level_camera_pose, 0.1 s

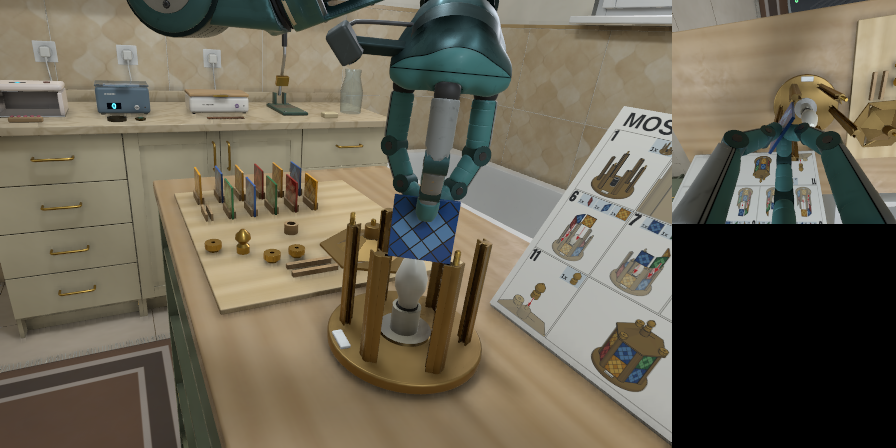R 90 128 370, -2 100 -6, 20 6 98, 1, tips 0 -11 154, 6 4 152, -7 4 152. Base. Camera 324, 3 39 92, 100 -7 0
R522532343498600494520506598001t500500500i500500500m500500500 B500500500

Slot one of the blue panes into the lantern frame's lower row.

R522534343498600494520506598000t500519490i487489490m512490491
